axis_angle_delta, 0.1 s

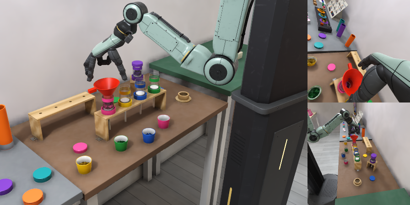R 415 277 262, 1 -8 -100, 63 77 -6, 113, tips 20 -10 148, 31 123 150, 9 122 150, -13 49 80. Camera -603 738 733, 74 -49 -47, -54 -84 2

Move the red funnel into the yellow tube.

position: 0.1 0.3 -2.1; rotation: 0.14 -0.38 -0.92 1.0; thumb: 0.0 0.0 0.1; index: 0.0 0.0 0.0; middle: 0.0 0.0 0.0; ring: 0.0 0.0 0.0
